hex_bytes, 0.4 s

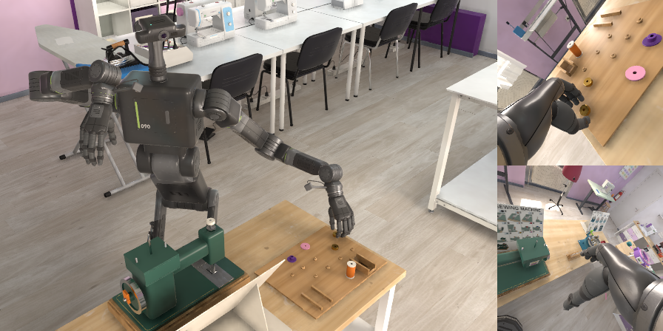R -419 743 1297, 0 100 0, -17 0 -99, 96, tips 15 -12 123, 21 106 124, 4 106 125, -13 107 122, -28 104 102. L 323 1245 1546, 0 100 0, -34 0 94, 34, tips 15 -22 124, 21 -72 125, 4 -71 126, -12 -72 122, -28 -74 109. Base. Camera 1280, 0 52 85, 100 1 0

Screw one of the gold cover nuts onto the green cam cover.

8008008008008008000008008008008008008008008008008008008008008008007FC80287F800800800A49800800800800800800800800800800800800800800800800800800
